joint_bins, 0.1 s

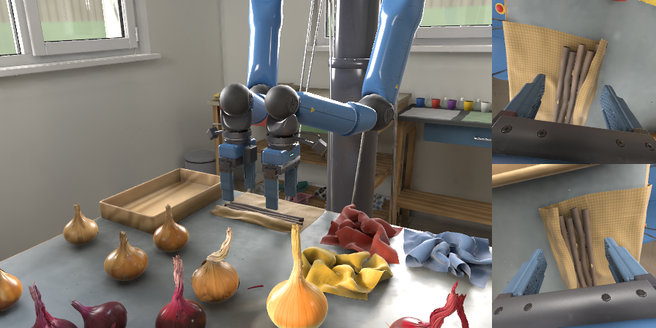R joints -24 16 91 0 -106 -69, 490 -29 64, 1 0 -100, -100 -6 -1, 85. L joints -18 11 98 0 -108 -68, 479 87 64, 1 0 -100, 100 7 1, 80. Torso joints 656. Base. Camera 1262 589 452, -75 -58 -31, -60 80 -3

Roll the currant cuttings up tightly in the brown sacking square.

128 128 128 128 128 128 231 128 129 127 128 128 128 218 128 128 128 128
